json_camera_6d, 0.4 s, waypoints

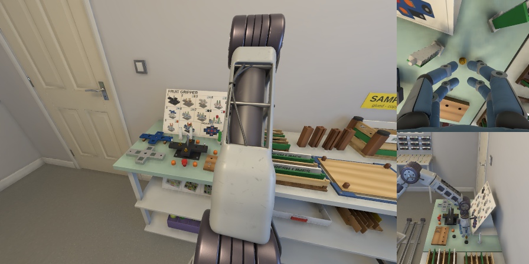R 194 39 823, 0 86 52, 99 -7 11, 17, tips 18 -16 147, 18 16 147, -18 16 147, -18 -16 146. Base. Head -52 31. Camera 511, 0 -86 -51
{"arm": {"position": [0.194, 0.039, 0.823], "rotation": [-0.137, -0.511, 0.848, 0.991, -0.075, 0.115], "gripper": 0.017, "thumb": [0.018, -0.016, 0.147], "index": [0.018, 0.016, 0.147], "middle": [-0.018, 0.016, 0.147], "ring": [-0.018, -0.016, 0.146]}, "base": [0.000, 0.000, 0.000], "head": [-0.915, 0.541]}

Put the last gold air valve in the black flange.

{"arm": {"position": [0.194, 0.062, 0.833], "rotation": [-0.137, -0.511, 0.849, 0.991, -0.075, 0.115], "gripper": 0.016, "thumb": [0.018, -0.016, 0.147], "index": [0.018, 0.016, 0.147], "middle": [-0.018, 0.017, 0.146], "ring": [-0.018, -0.016, 0.146]}, "base": [0.000, 0.000, 0.001], "head": [-0.915, 0.541]}
